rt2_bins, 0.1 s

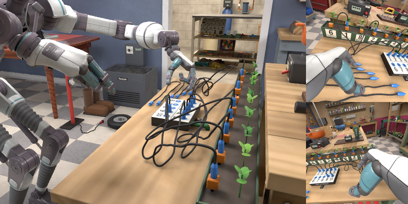R 702 -296 195, 17 62 -76, 97 -25 1, 50, tips 21 9 154, 21 106 155, 9 55 93. L 765 266 39, -6 -67 -74, -95 -18 24, 50, tips 21 -9 153, 21 -106 154, 8 -54 93. Base. Camera 1084 -857 409, -35 86 -37, 93 37 0

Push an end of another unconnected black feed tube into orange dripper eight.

0 128 128 128 128 128 128 148 128 128 128 128 128 128 128 128 128 129 128 126 128 128 128 148 128 128 128 128 128 128 128 128 128 128 128 128
